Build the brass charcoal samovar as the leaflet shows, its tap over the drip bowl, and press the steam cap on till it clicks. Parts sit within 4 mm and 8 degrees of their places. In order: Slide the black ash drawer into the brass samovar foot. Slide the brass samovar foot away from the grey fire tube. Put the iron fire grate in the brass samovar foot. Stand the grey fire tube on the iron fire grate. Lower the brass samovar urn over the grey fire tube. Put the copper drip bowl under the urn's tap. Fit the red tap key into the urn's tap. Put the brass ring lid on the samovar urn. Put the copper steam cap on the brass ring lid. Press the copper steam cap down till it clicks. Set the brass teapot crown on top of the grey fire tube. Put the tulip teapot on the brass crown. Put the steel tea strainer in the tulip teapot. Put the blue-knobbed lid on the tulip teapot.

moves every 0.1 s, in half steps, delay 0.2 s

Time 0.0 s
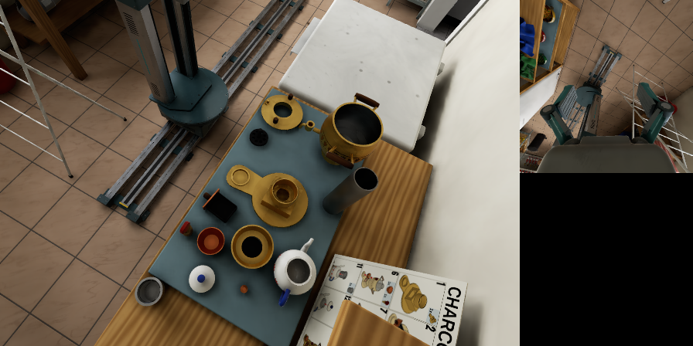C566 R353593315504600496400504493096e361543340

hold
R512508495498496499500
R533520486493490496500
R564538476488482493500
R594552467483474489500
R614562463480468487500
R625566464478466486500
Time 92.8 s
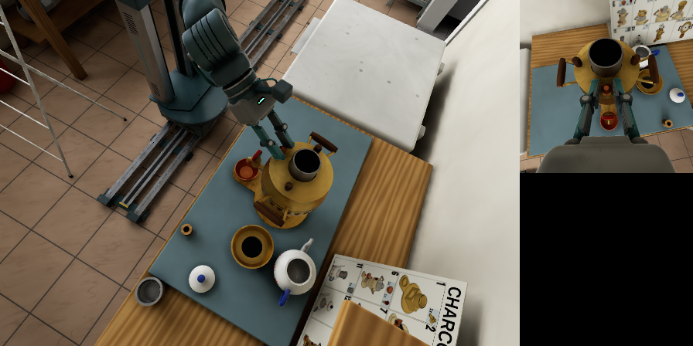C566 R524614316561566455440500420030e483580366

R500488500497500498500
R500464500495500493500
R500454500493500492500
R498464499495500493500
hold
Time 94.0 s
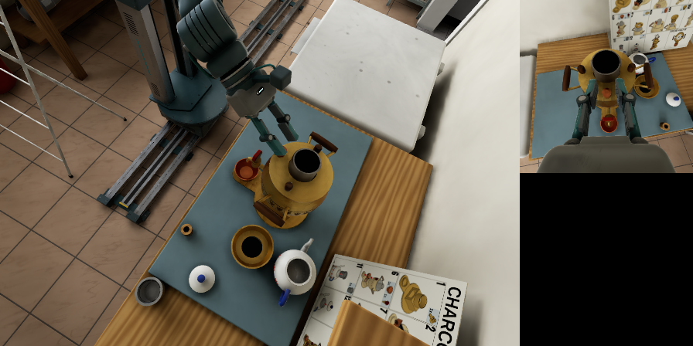C566 R524608316563561453440500420030e482577367

hold
hold
R500502500
R500510500
R500518500
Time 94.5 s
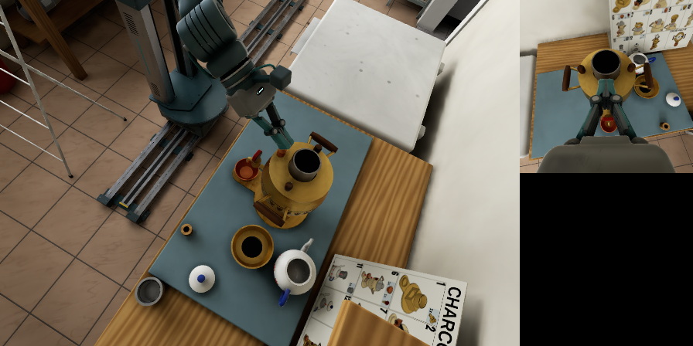C566 R524608316563561453440500420000e482577367

R500524500
R500524500
R500524500
R500530500
R501530498
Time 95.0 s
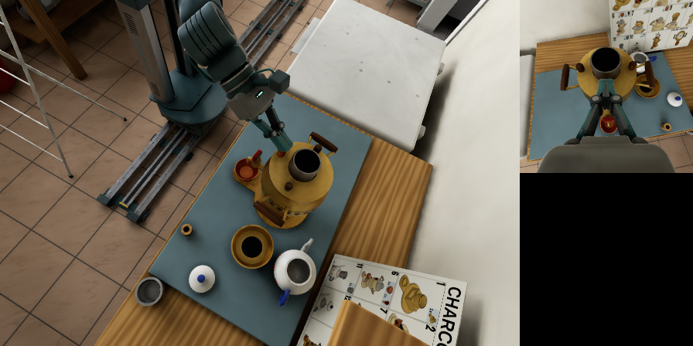C566 R524610317564561453440500420000e482580367

hold
R504518497
R504506497
R504498497
R504492497
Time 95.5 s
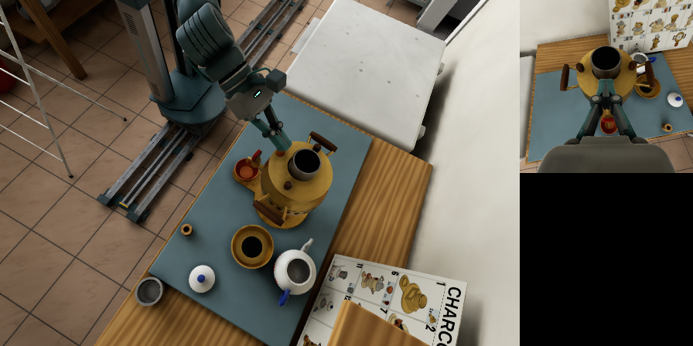C566 R524610317564560452440500420000e481580368

R501490498
hold
hold
hold
hold
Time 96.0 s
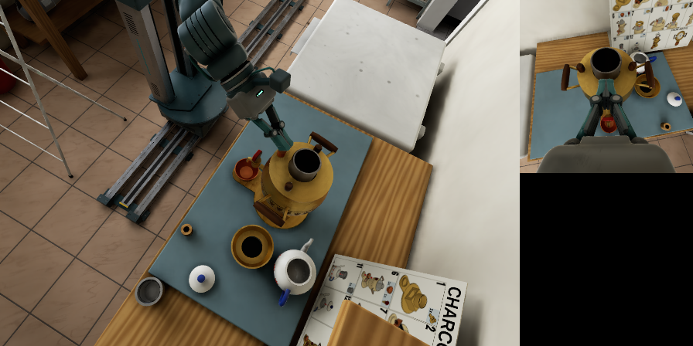C566 R524609316563561453440500420000e482578367

R487482511500500500524
R471470518
R449476510502502497500
R431498492507504492500
R422534463510506485500
R421562440514508483500
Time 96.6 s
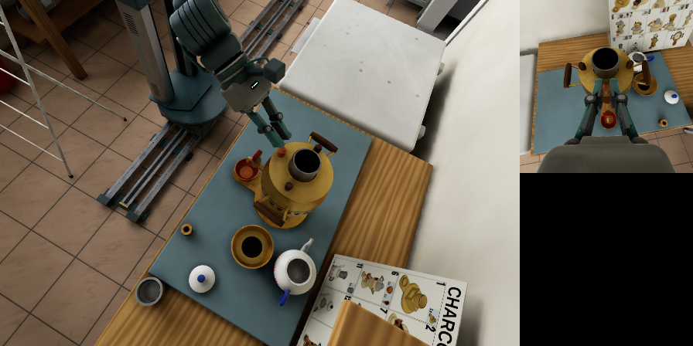C566 R519606318563561453440501420023e476576369

R424580426515510481500
R430586415515510481500
R437588408516510479500
R447588402516510479500
R457588396516512479500
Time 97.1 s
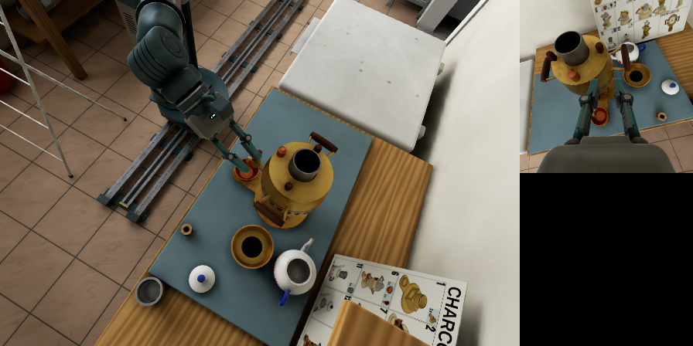C566 R504618306568558455436516424024e461590354

R469586391513512480500
R478584387513512480500
R486582385513510480500
R491576388513510480500
R497570395512510482500
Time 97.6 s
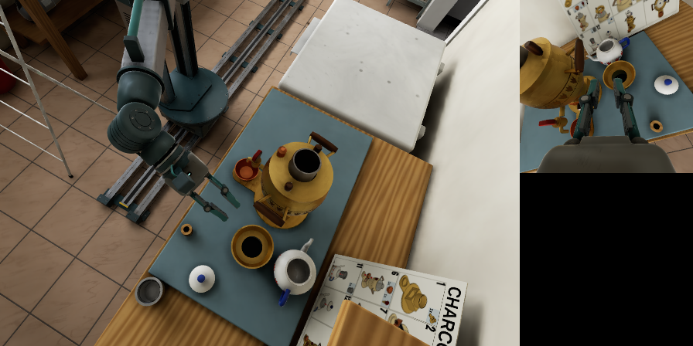C566 R497635285573552455435533432024e454607333

R497558414510508485500
R499544436508506490500
R499526461
R499512481502502497500
hold
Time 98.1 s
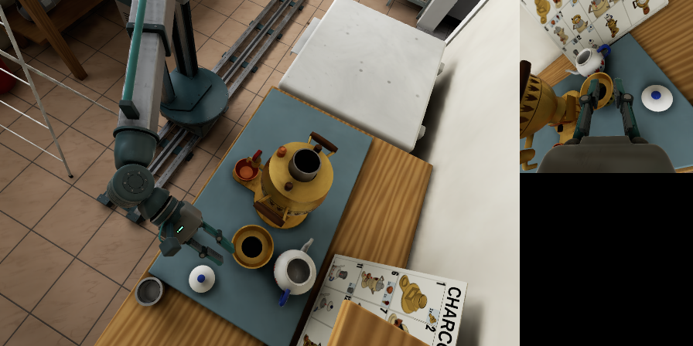C566 R496648266576548455435545438024e452619316

hold
R500500500
hold
R509512500
R523530499
R535546499
